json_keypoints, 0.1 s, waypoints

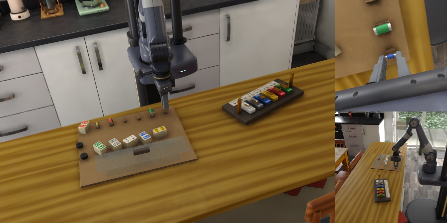R 424 -73 51, 0 -1 -100, -100 7 0, 23. Base. Camera 1523 -341 823, -79 20 -58, 30 95 -9
{"arm": {"points": [423.7, -72.4, 170.9, 445.5, -74.7, 51.0, 402.6, -71.8, 50.8]}, "base": [0.0, 0.0, 0.000]}

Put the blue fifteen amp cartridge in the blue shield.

{"arm": {"points": [444.2, -4.0, 200.4, 454.6, -5.5, 80.4, 434.5, -4.1, 80.3]}, "base": [0.5, -0.1, 0.000]}
